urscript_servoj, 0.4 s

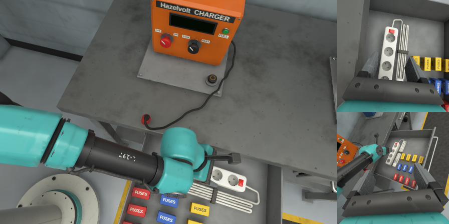R joints -14 6 126 72 -25 118, 521 -217 1114, 84 -1 -54, -17 -96 -24, 94. L joints -24 72 60 -9 18 164, 838 -146 860, 48 -45 -75, -68 -74 1, 66. Camera 667 -132 1451, 20 34 -92, 91 -41 4
servoj([-0.2518, 0.1011, 2.1938, 1.2558, -0.4329, 2.0534]) # right
rq_move(0) # right
servoj([-0.4242, 1.2510, 1.0475, -0.1513, 0.3194, 2.8633]) # left
rq_move(76) # left

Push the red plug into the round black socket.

servoj([-0.4318, 1.0282, 1.3828, 0.0194, 0.1825, 2.7066]) # left
rq_move(95) # left
